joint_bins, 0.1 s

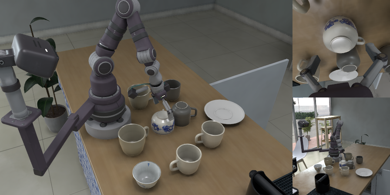R joints -45 25 -51 142 -30 9 -40, 197 51 75, 17 17 -97, -73 68 -1, 92. Camera 395 -651 654, -29 76 -58, 94 35 -1

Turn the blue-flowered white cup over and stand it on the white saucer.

128 128 128 128 128 128 128 254
